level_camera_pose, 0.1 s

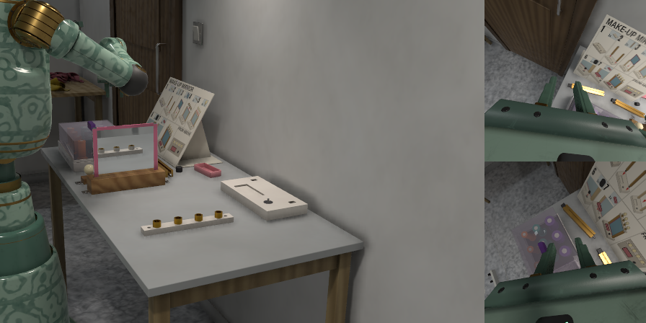R -449 383 2102, -11 82 57, 98 0 19, 38. L -590 310 2326, 50 74 46, 68 -1 -73, 34. Base. Camera 634, 1 28 96, 100 -3 0
R388596775489582557598500519038 L352578831550574546568499427034 B500500500

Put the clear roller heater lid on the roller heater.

R390595775490581558599500517038
